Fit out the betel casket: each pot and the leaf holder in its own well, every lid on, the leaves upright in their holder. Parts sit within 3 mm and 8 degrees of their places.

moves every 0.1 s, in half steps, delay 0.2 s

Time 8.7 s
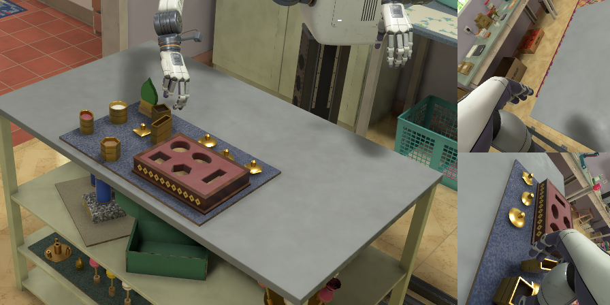C533 R478747698478597487551500414060t515509624i524584625m506584625r490540566l479539560e480673801 L625698693500600500484500599096t515512623i521394624m504394625r487393622l472396602e704643730

hold
R500500500
hold
R497500499501504502500
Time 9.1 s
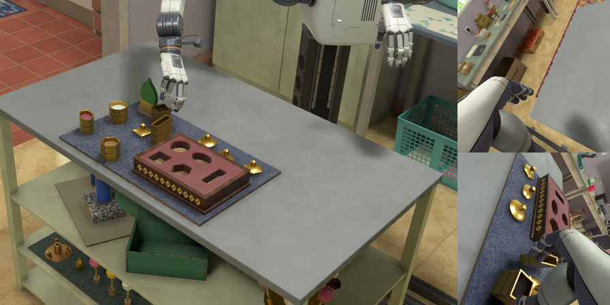C533 R475749699471594482551500414060t515509624i524584625m506584625r490540566l479539560e480672802 L625698693500600500484500599096t515512623i521394624m504394625r487393622l472396602e704643730

R497498499501518502500
R500498500501532502500
R502496499501536502500e501472487
R501498497502536503500
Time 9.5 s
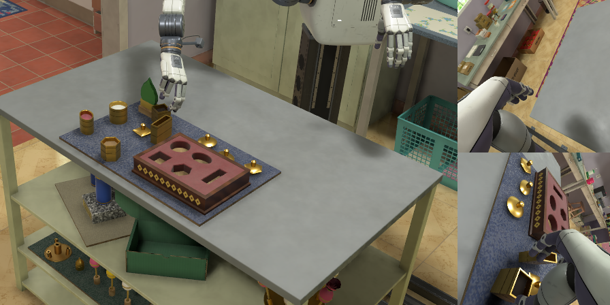C533 R475749699469594485544501410060t515509624i524584625m506584625r490540566l479539560e480670801 L625698693500600500484500599096t515512623i521394624m504394625r487393622l472396602e704643730

R496498498499538503500
R494500499499540503500
R494498499499540503500
R496498498500538504500
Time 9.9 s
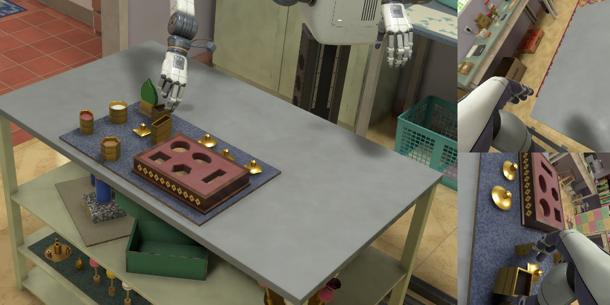C533 R474748699464593495518502402060t515509624i524584625m506584625r490540566l479539560e480667800 L625698693500600500484500599096t515512623i521394624m504394625r487393622l472396602e704643730

R496500498502538503500
R496500498502538503500
R496500498499538503500
R494500499499538503500
